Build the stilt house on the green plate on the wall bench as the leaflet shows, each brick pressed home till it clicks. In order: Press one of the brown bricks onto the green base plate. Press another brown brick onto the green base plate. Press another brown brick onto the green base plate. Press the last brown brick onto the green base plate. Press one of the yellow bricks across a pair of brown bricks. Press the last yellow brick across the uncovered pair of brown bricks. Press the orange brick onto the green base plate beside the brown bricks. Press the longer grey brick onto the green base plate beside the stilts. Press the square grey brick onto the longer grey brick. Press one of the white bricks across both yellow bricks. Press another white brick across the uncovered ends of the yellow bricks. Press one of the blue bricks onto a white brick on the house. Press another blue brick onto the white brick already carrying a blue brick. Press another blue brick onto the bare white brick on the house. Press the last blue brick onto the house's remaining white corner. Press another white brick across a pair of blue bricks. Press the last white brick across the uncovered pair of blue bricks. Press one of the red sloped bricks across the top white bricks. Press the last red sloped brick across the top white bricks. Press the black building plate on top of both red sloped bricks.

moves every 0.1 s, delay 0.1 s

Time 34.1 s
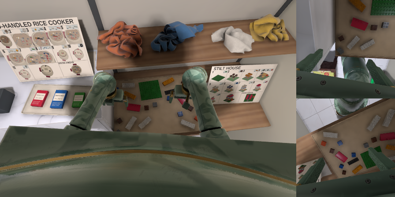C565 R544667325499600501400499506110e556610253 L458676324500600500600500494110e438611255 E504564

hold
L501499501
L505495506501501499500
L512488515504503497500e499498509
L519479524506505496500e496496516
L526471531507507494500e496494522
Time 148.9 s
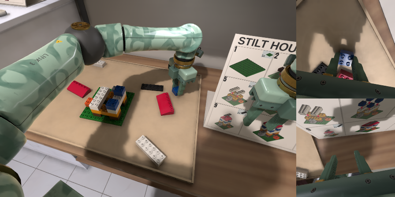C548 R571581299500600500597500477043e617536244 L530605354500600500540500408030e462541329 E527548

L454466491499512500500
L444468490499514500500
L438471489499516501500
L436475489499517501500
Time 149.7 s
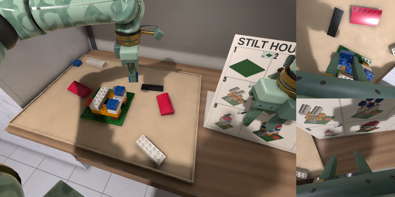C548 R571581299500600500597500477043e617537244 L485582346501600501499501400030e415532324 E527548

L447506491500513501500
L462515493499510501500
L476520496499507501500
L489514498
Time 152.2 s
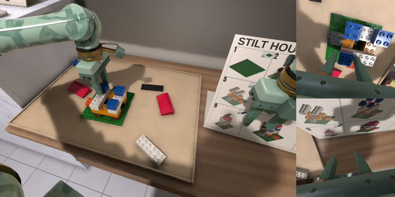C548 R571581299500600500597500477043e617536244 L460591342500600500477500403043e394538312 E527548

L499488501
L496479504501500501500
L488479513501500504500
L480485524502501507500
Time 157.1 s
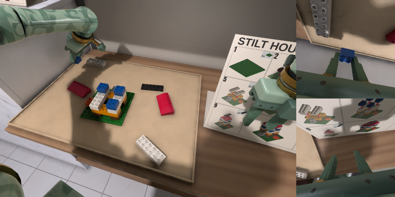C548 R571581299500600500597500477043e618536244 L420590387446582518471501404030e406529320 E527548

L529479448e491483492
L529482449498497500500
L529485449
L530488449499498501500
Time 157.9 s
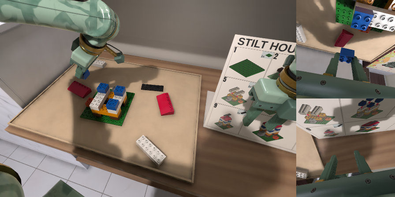C548 R571581299500600500597500477043e617537244 L444579346445582516475501403030e407515317 E527548

L524513458499498500500
L517517469
L511518480
L505511490499499499500
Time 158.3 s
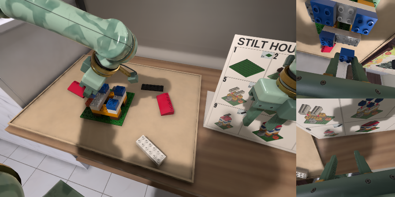C548 R571581299500600500597500477043e617537244 L454584329444581514476501403030e418510320 E527548

L502504497
hold
hold
L499502500
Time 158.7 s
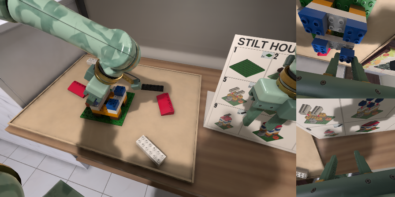C548 R571581299500600500597500477043e618537244 L455587327444582513477500403030e420511321 E527548

L499504501500500501500
L499505501
L500504500
L500505499
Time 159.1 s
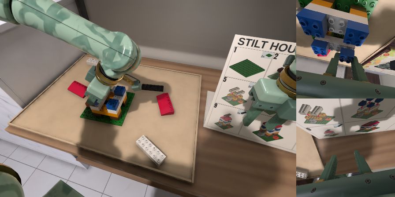C548 R571581299500600500597500477043e617537244 L455589327444582513477500403030e421512322 E527548

L499506499
L499510499499499499500
L499514499498499498500
L499514499
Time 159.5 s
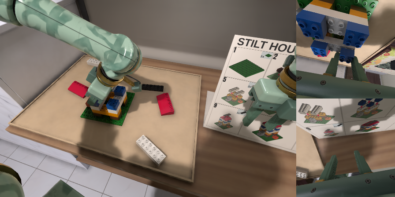C548 R571581300500600500597500477043e617537245 L455590328443581513477499403030e421514323 E527548

hold
hold
L499504500500500499500
L499500500501500499513
L499499500
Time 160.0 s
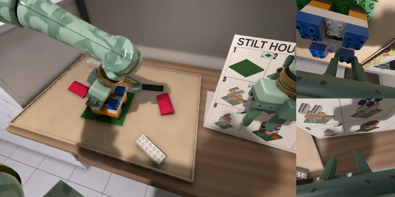C548 R571581300500600500597500477043e617537245 L455591327443582512477499403030e422513323 E527548

hold
L499499499500500500500
L500498500
L500492500
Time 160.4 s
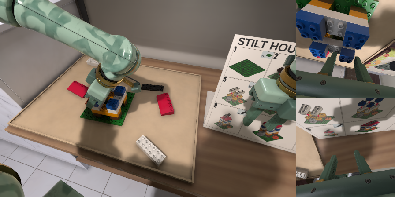C548 R571581299500600500597500477043e618537244 L455590327444582513478500403043e421513322 E527548

L500485500
L498482506
L495483515500501499500
L492490529500502498500
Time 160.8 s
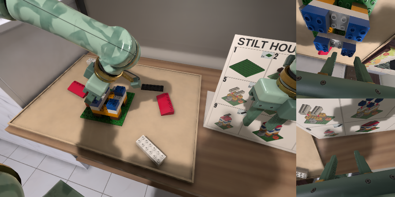C548 R571581299500600500597500477043e617537245 L455585328444582513477500403043e420510321 E527548

L488496542499502497500
L486502551499502497500
L484506556500503497500
L483510558500503497500
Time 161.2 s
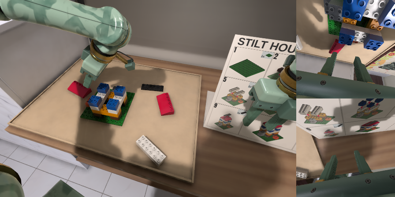C548 R571581299500600500597500477043e618537244 L450583345448584513475499403043e412515319 E527548

L483512558500503496500
L484514558500503496500
L484515558500504496500
L484516558500504496500
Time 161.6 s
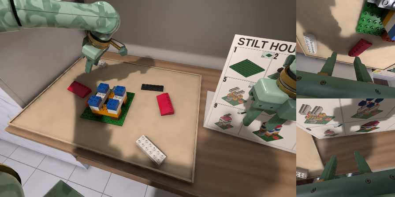C548 R571581299500600500597500477043e618537244 L443588370453587513471499404043e411525322 E527548

L484516557501504497500
L486516554501503497500
L488514548501503497500
L491512534501503498500
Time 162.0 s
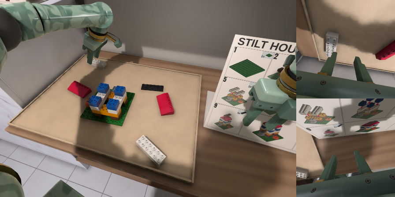C548 R571581299500600500597500477043e618537244 L436595395458590513467499405043e421533327 E527548

L494509521501502499500
L498505510
hold
hold
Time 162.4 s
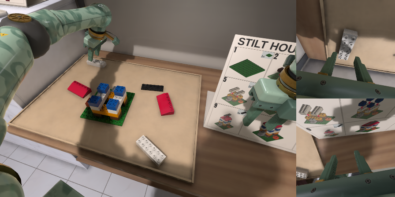C548 R571581299500600500597500477043e617537244 L433599405460591514465499406043e431539330 E527548

hold
L500505501
L500510501
L500514500500501500500
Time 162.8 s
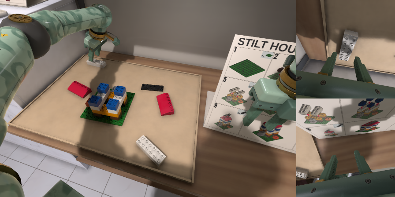C548 R571581299500600500597500477043e617537244 L433601406460591515465500406043e431540330 E527548

L500514500
L500511499
L501506499500500500460
L501502499500500500460
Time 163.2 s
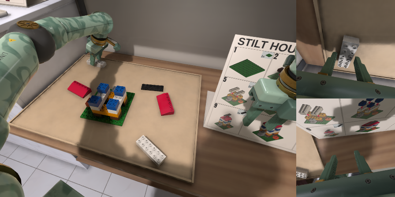C548 R571581299500600500597500477043e617537244 L433606406460591515464500407043e432542330 E527548

L500500500500500500490
L500500500500500500490
L500498498500500500490
L503488493
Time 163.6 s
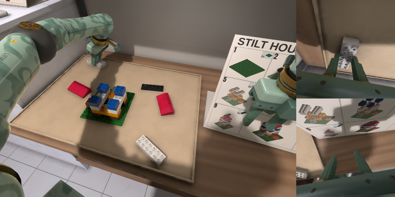C548 R571581299500600500597500477043e617537244 L433607406460591515464500407030e432543330 E527548

L507475485500499500500
L514468470500498499500
L521468457500497499500e469472490
L526470448499496500500
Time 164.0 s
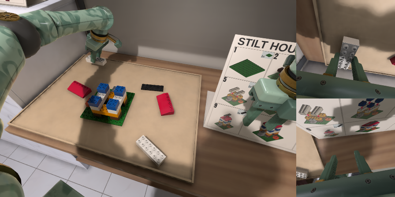C548 R571581299500600500597500477043e617537244 L437598399461591515465501406030e423536328 E527548

L528473443498496500500
L529477442498496500500
L528481441499496500500
L529484441499496500500
